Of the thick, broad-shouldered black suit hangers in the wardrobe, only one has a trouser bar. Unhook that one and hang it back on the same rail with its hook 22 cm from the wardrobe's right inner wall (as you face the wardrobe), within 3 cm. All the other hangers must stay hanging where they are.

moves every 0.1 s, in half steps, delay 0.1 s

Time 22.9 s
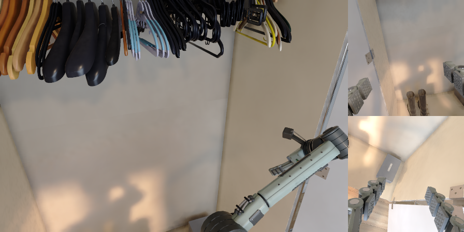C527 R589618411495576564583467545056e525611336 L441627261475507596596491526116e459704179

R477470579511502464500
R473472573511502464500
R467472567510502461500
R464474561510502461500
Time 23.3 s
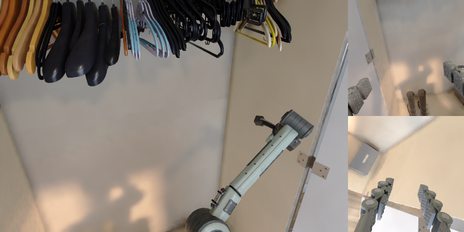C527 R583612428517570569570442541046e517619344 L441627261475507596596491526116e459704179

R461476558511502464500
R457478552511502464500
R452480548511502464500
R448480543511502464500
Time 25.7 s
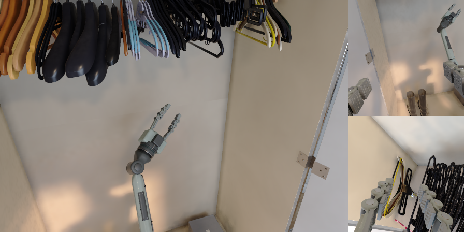C527 R496596454548451573429430500046e490689358 L441627261475507596596491526116e459704179

R424500491513500464500e514544525
R426502492512500462500
R429504491512500462500
R431502490513498464500
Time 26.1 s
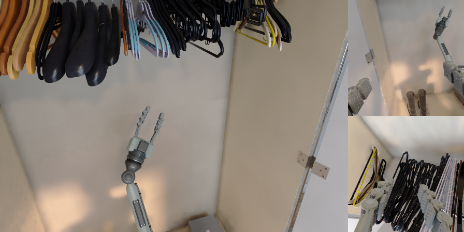C527 R479597452531433568412453495046e492699362 L441627261475507596596491526116e459704179

R431502490513498464500
R435504491515500465500
R438504490515500465500
R440506490513498464500
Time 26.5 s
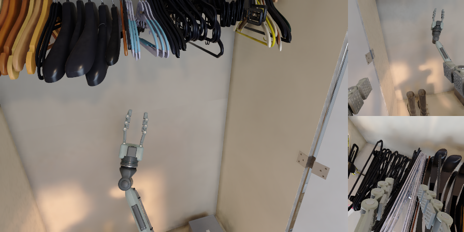C527 R464598450511421560403479491046e496705366 L441627261475507596596491526116e459704179

R446502491515498465500
R452504493514498467500
R460504494512498473500
R470502493510498478500
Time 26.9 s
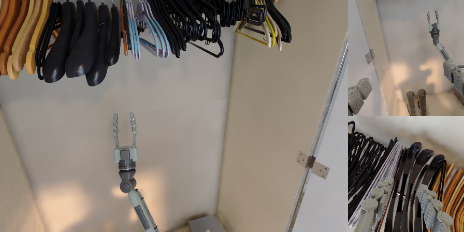C527 R451599447488415551401507489046e502711374 L441627261475507597596491526116e459704179

R484502498505500487500
R494500500502500494500
hold
R502500501
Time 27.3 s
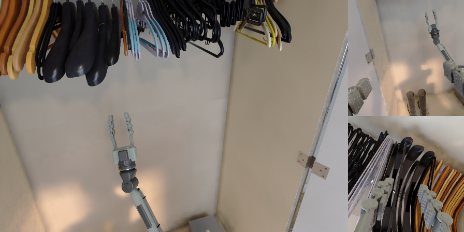C527 R449599447482414548402514489046e503711375 L441627261475507597596491526116e459704179

hold
R500496500 L500496500
R500488500e501486503 L500486500e500486500
R500474500e503474503 L500474500e500474500
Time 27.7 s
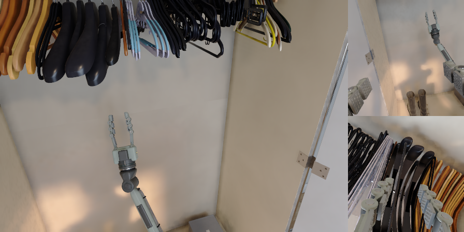C527 R449598447482414548402514489046e503711376 L441626261475507597596491526116e459704179

R503460499e501462503 L500462500e500464500
R500452500e498454499 L500454500e498454499
R500450500e496452499 L500450500e498450499
R500456500e498458499 L500456500e501456498
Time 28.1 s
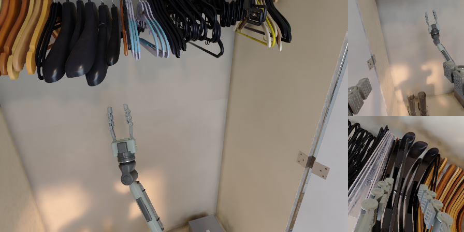C527 R449589447482414548402514489046e503703376 L441617261475507597596491526116e458696179

R500462500e500462500 L500460500e501462498
R500462500e500462500 L500462500e500462500
R500464500e500462500 L500464500e500464500
R500462500e500462500 L500464500e500464500
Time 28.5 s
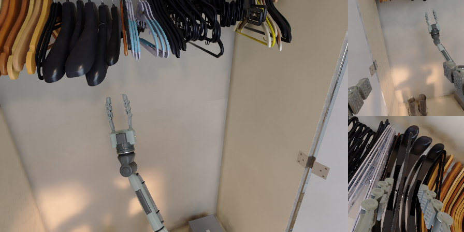C527 R449580447482414548402514489046e503694376 L441608261475507596596491526116e458686179

R500464500e500464500 L500464500e500466500
R500464500e500464500 L500464500e500464500
R500464500e500464500 L500464500e500464500
R500466500e500464500 L500464500e500466500
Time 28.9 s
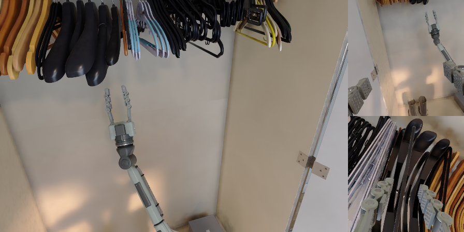C527 R449572447482414548402514489046e503686376 L441599261475507597596491526116e458678179

R500464500e500464500 L500464500e500464500
R500464500e500464500 L500464500e500464500
R500466500e502466501 L500466500e500466500
R500474500e504472500 L500474500e502474501
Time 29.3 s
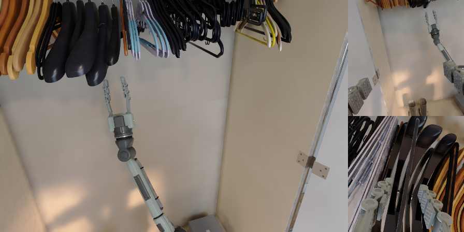C527 R449563447482414548402514489046e503677376 L441591261475507596596491526116e458670179

R500488500e503484499 L500488500
hold
hold
hold
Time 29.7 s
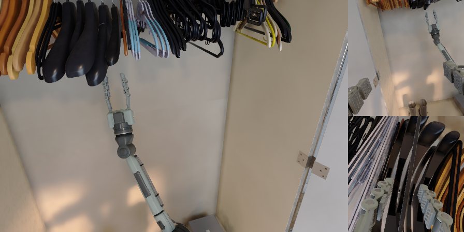C527 R449561447482414548402514489046e503674376 L441589261475507596596491526116e459667179

hold
R499496502
R492482510 L500498500
R485466518500502500500
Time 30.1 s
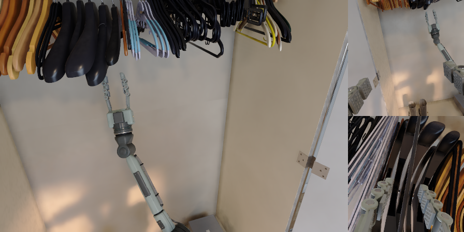C527 R448560448482414548402514489046e503672377 L441589261475507596596491526116e459667179

R485454518
R487452517
R488452515
R491458512
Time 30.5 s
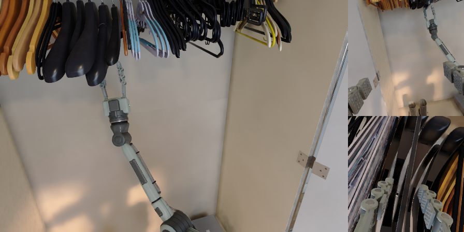C527 R445549452483414548401514490046e502659380 L441589261475507596596491526116e459667179

R497476508
hold
R497500501
R498500499500500500460
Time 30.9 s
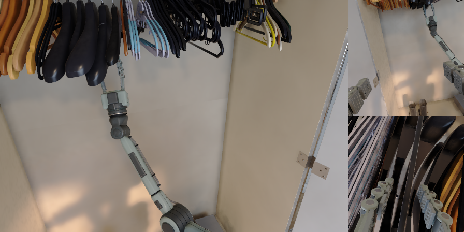C527 R445546453483414548402514490046e502655381 L441589261475507596596491526116e459667179

R501500498500500500460
R500500500500500500460
hold
R500500500500500500460
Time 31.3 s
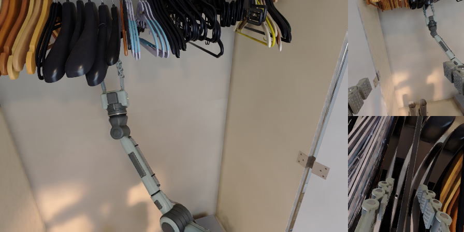C527 R445546453483414548401514490034e502655381 L441589261475507596596491526116e459667179

R500500500500500500466
hold
hold
hold
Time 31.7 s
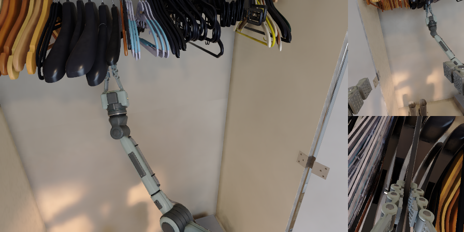C527 R445546453483414548401514490008e502655381 L441589261475507596596491526116e459667179

hold
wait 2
R500488496
R501476492
R504470484
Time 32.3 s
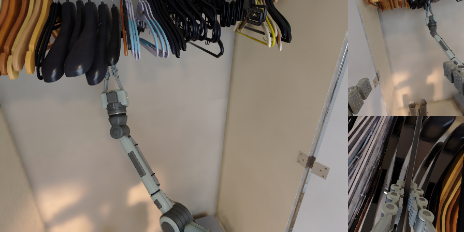C527 R445544452483414548401514490008e502654380 L441589261475507596596491526116e459667179

R503472480
R503478475
R503484469
R505496463
